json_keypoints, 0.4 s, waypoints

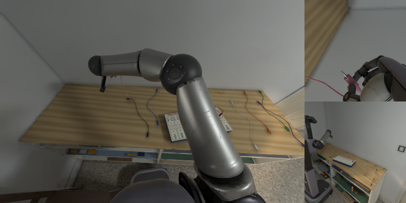R 614 139 319, 49 -41 -77, 65 76 0, 1, tips 15 29 89, 16 47 91, 5 38 53, -8 36 47. Base. Head -8 52. Camera 126 -11 672, 61 -9 -79, -14 -99 0
{"arm": {"points": [555.3, 188.7, 411.3, 607.5, 131.0, 319.3, 621.0, 146.9, 319.4], "thumb": [14.8, 28.9, 89.3], "index": [15.9, 46.8, 91.3], "middle": [5.3, 37.9, 52.9], "ring": [-8.2, 35.6, 46.9]}, "base": [0.0, 0.0, 0.000], "head": [-0.140, 0.909]}

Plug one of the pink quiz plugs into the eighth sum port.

{"arm": {"points": [556.3, 190.4, 410.4, 608.8, 133.0, 318.4, 621.7, 148.2, 318.5], "thumb": [16.9, 44.3, 80.8], "index": [18.9, 31.8, 80.3], "middle": [5.4, 38.0, 52.9], "ring": [-8.2, 36.6, 46.9]}, "base": [-2.7, -5.4, -0.008]}
